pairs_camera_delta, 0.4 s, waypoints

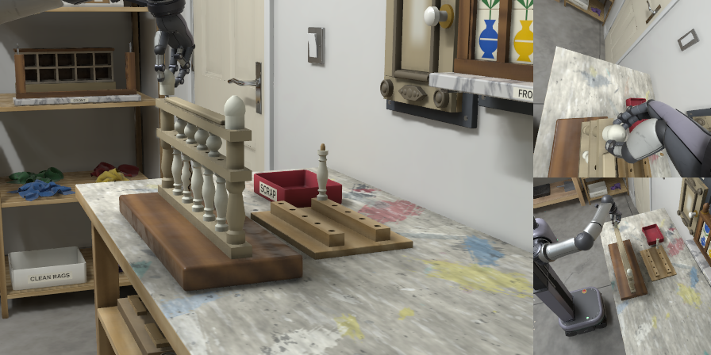R -176 -175 1461, -15 99 -8, 44 14 89, 22, tips 12 22 104, 20 55 105, 5 57 105, -9 36 47. Base. Camera 364, 0 -98 -20

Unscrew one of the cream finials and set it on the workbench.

position x=-25 y=-27 z=+23 rotation rx=+0.0 ry=+3.6 rz=+0.8 grip=-14 thumb thumb_x=+2 thumb_y=+13 thumb_z=-3 index index_x=-2 index_y=-7 index_z=-2 middle middle_x=+1 middle_y=-6 middle_z=-2 ring ring_x=+0 ring_y=+0 ring_z=+0 | base forward=+0 left=+0 turn_left=+0.0
